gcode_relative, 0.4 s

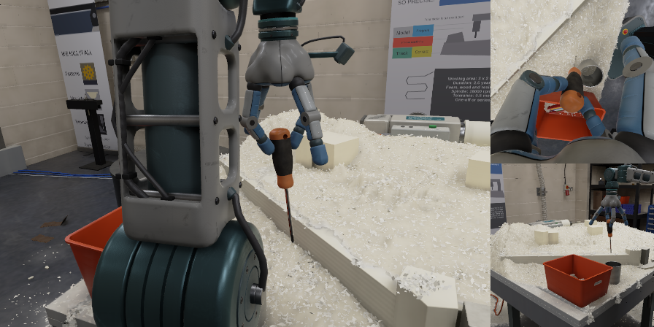R 352 -368 1123, 1 -1 -100, -16 99 -1, 27, tips 0 -22 157, 98 0 156, 0 24 158, -108 0 151. Camera -166 -138 1274, 91 -29 -31, -32 -95 -5

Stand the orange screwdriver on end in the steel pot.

G91 G1 X4.1 Y72.1 Z-11.0 A0.0 B0.0 C0.0 S12.7
M100 (ring) 6.2 0.0 2.6
